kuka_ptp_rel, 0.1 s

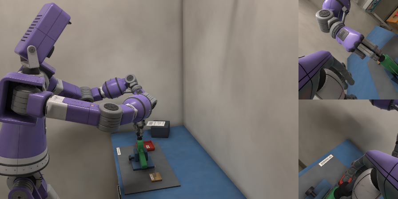R joints 84 19 -81 69 103 -64 -55, 491 35 175, 1 -1 -100, -12 99 -1, 25, tips 14 26 124, 25 67 125, 6 67 125, -10 43 56. L joints 59 31 -23 69 91 -80 -82, 565 164 235, 31 -29 -91, 1 95 -30, 18, tips 15 -30 125, 24 -63 125, 6 -63 125, -10 -40 66. Torso joints 525. Base. Camera 208 -1286 771, 24 93 -29, 96 -26 -4

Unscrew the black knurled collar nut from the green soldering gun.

R: PTP_REL {A1 0.68, A2 2.11, A3 -2.15, A4 5.35, A5 -7.75, A6 4.44, A7 15.69}
R: GRIP(30.6)
R: SET_index({index_x -0.2, index_y 1.3, index_z 0.0})
L: PTP_REL {A1 0.02, A2 -0.05, A3 -0.04, A4 0.00, A5 -0.05, A6 0.03, A7 0.05}
L: GRIP(17.9)
